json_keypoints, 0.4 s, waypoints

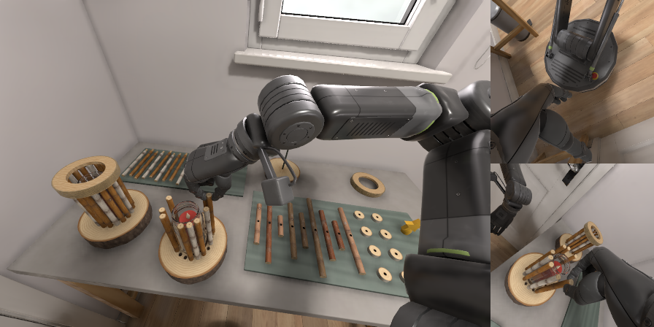R 384 -77 989, 16 -1 -99, 39 92 6, 0, tips 15 36 124, 16 57 126, 6 45 63, -10 43 56, -22 42 51. L 220 262 639, 16 45 -88, 38 79 48, 96, tips 15 12 123, 21 -106 124, 4 -106 125, -13 -107 122, -28 -104 102. Base. Head -24 32. Camera 158 -36 1271, 67 -35 -65, -40 -91 7
{"right": {"points": [363.9, -76.3, 1107.6, 379.6, -86.6, 988.7, 387.6, -67.8, 989.9], "thumb": [15.4, 35.6, 124.4], "index": [16.0, 57.2, 125.9], "middle": [6.4, 44.9, 62.6], "ring": [-10.4, 42.7, 56.0], "little": [-21.9, 41.6, 51.4]}, "left": {"points": [200.5, 207.9, 744.3, 241.6, 308.4, 666.9, 198.0, 216.4, 611.3], "thumb": [15.1, 12.0, 123.1], "index": [21.1, -105.7, 124.2], "middle": [4.0, -106.2, 125.3], "ring": [-12.5, -106.9, 121.5], "little": [-28.1, -104.4, 102.2]}, "base": [0.0, 0.0, 0.000], "head": [-0.423, 0.558]}

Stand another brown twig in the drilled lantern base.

{"right": {"points": [362.8, -71.8, 1106.0, 378.1, -80.5, 986.8, 385.8, -62.2, 988.2], "thumb": [16.6, 48.3, 120.5], "index": [17.8, 44.7, 121.8], "middle": [6.4, 44.9, 62.4], "ring": [-10.6, 42.9, 55.7], "little": [-21.5, 41.6, 51.4]}, "left": {"points": [200.6, 207.7, 744.4, 241.7, 308.2, 667.1, 198.0, 216.2, 611.5]}, "base": [-0.1, 0.1, 0.000]}
